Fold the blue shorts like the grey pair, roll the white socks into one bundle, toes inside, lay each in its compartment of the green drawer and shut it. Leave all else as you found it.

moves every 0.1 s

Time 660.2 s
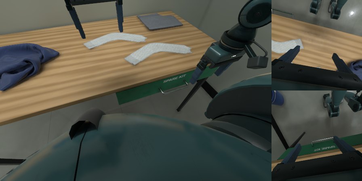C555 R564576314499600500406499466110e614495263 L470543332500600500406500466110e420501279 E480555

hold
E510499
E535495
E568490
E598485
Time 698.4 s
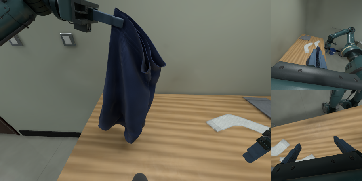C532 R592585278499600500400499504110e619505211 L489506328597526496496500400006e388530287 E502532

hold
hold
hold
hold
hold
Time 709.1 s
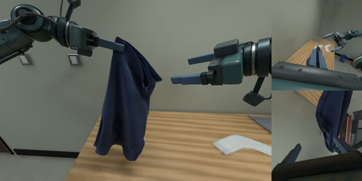C526 R531523324437532571435528429110e603488221 L487509333593526525526500403006e383530281 E503526

R482504510e497497521 L495499507500487500500
R482504510e496497521 L495500507500488500500
R482504510e496498521 L494499507500487500500
R482504509e495498521 L495499507501487500500
R483504509500501500500 L495499507501488500500
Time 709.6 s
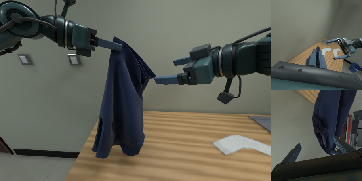C526 R521525330437532571435528429110e600487232 L484509337585526546547500412006e380524275 E503526

R484503509 L495499507500489500500
R485503508500500500500 L495499506500489500500
R487503507e494499516 L495500505500490500500
R488503506e494499514 L496500504500491500500
R489502506e495500513 L496499504500492500500
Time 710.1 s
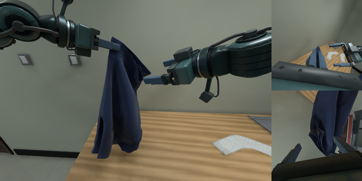C526 R514527334438532571435528430110e597486242 L482509340575526560562500422006e380520271 E503526

R491502505e496500510 L497499503500494500500
R493501503e497500508 L498499502500495499500e500493495
R496501502e498500504 L498499501
hold
hold
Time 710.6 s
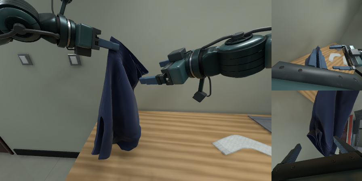C526 R512527336438532571435528430110e596486245 L481509341572526564567500425006e380517270 E503526

hold
hold
hold
hold
hold
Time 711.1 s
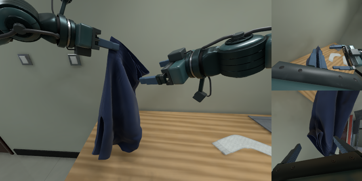C526 R512527336438532571435528430110e596486245 L481509341572526564566500425006e380517270 E503526

hold
hold
hold
hold
hold
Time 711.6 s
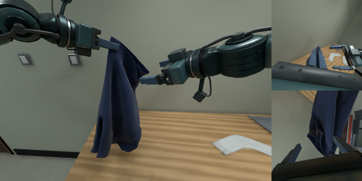C526 R512527336438532571435528430110e596486245 L481509341572526564566500425006e380517270 E503526

hold
hold
hold
hold
hold
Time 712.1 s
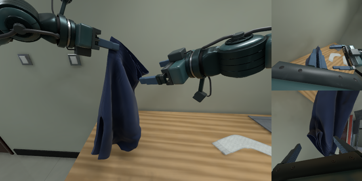C526 R512527336438532571435528430110e596486245 L481509341572526564566500425006e380517270 E503526

hold
hold
hold
hold
hold
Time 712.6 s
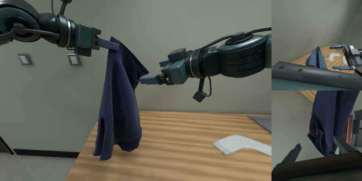C526 R512527336438532571435528430110e596486245 L481509341572526564566500425006e380517270 E503526

hold
hold
hold
hold
hold
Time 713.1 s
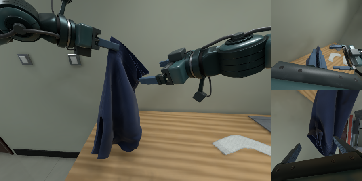C526 R512527336438532571435528430110e596486245 L481509341572526564566500425006e380517270 E503526

hold
hold
hold
hold
R496501505
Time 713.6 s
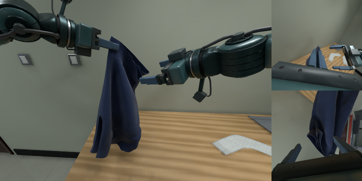C526 R512527336438532571435528430110e596486245 L481509341572526564566500425006e380517270 E503526

R491503511e498504518
R486506516e499510528
R484507519e501516533 L500500501
R483507521e501521536
R483506521e501525537
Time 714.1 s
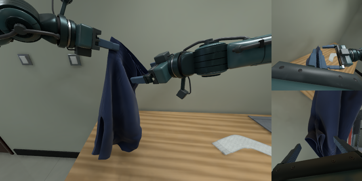C526 R504530346438532571434528430110e595492260 L481509341572526564567500425006e380517270 E503526

R483506520500499500500e501527536
R485505517e501529533
R489504513e502525525
R493502508e501519517
R497500504e501510508
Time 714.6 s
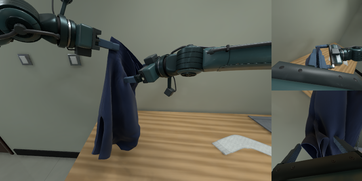C526 R498533353437533571435528430110e595505275 L481509341572526564566500425006e380517270 E503526

hold
R500500500
R500500499500500500488
hold
hold
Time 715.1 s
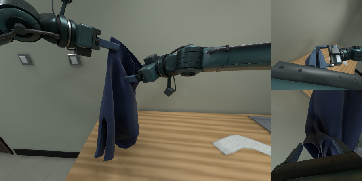C526 R498533353437532571435528430098e595506275 L481509341572526564566500425006e380517270 E503526

R500500500
R500500500500500500488
hold
hold
hold
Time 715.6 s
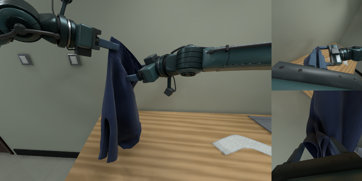C526 R498533353437532571435528430086e595506275 L481509341572526564566500425006e380517270 E503526

R500500500500500500487
hold
hold
hold
R500500500500500500490
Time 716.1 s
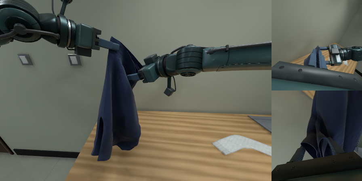C526 R498533354437532571435528430069e595506275 L481509341572526564566500425006e380517270 E503526

R500500500500500500490
R500500500500500500497
hold
hold
hold
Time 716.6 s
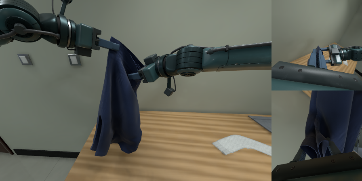C526 R498533354437532571435528430061e595506275 L481509341572526564566500425006e380517270 E503526

R500500499500500500490
R500500499500500500490
R500499500500500500496
hold
R500500500
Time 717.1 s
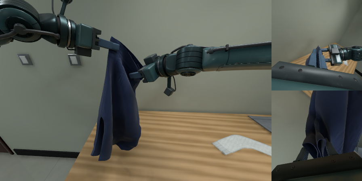C526 R498533354437533571435528430049e595505275 L481509341572526564566500425006e380517270 E503526

hold
R500500500500500500490
R500500500500500500490
R500500500500500500497
hold
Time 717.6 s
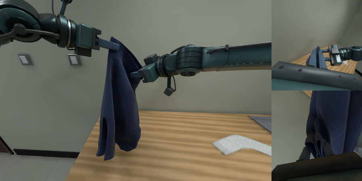C526 R498533354437533571435528430037e595506275 L481509341572526564566500425006e380517270 E503526

hold
hold
R500500499500500500490
R500500499500500500490
R500500500500500500496
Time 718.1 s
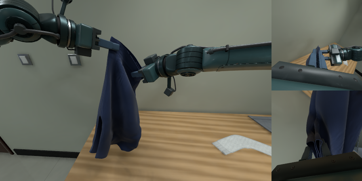C526 R498533353437533571435528430024e595506275 L481509341572526564566500425006e380517270 E503526

hold
R500500500
hold
R500500500500500500490
R500500500500500500490
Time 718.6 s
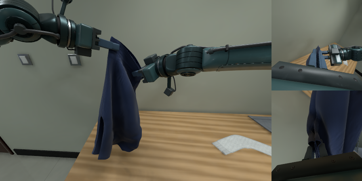C526 R498533354437533571435528430014e595506275 L481509341572526564566500425006e380517270 E503526

R500500500500500500497
hold
hold
hold
R500500499500500500494
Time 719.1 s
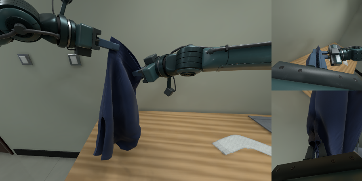C526 R498533354437533571435528430008e595505275 L481509341572526564566500425006e380517270 E503526

R500500499500500500494
R500499500
hold
hold
hold
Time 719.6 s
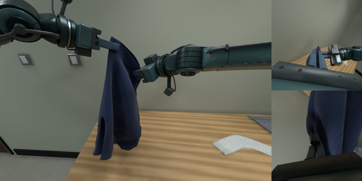C526 R498533354437533571435528430006e595505275 L481509341572526564566500425006e380517270 E503526

hold
hold
hold
hold
hold
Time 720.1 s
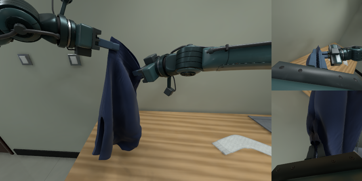C526 R498533353437533571435528430006e595505275 L481509341572526564566500425006e380517270 E503526

hold
hold
hold
hold
hold
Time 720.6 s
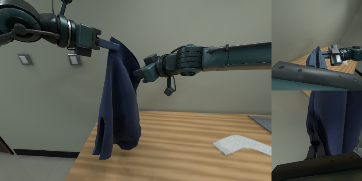C526 R498533353437533571435528430006e595505275 L481509341572526564566500425006e380517270 E503526

hold
hold
hold
hold
hold
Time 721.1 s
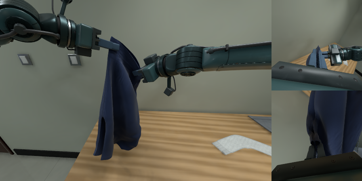C526 R498533353437533571435528430006e595505275 L481509341572526564566500425006e380517270 E503526

hold
hold
hold
hold
hold
hold
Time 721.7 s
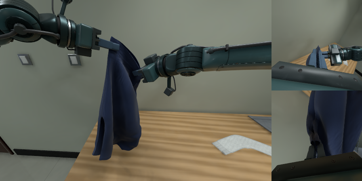C526 R498533353437533571435528430006e595505275 L481509341572526564566500425006e380517270 E503526

hold
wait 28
R503499499500500499500 L502499500501501500500
R507498498499499497500 L505499500502502501500
R509497498499498495500e501488489 L507499500502503501500
R510495498499498495500e501490489 L508499499502504500500
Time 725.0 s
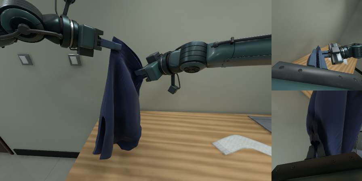C526 R501532353438536569437530428006e595502272 L483509341574525562564502423006e381517271 E503526

R512495498498499495500e503493490 L509499500502505500500
R512494497498498494500e505497492 L509499500502505501500
R512494496498497493500e509505497 L510498500502505501500
R513493496497497493500e511509499 L511498500503506501500
R515493496497497493500 L512499500503506501500
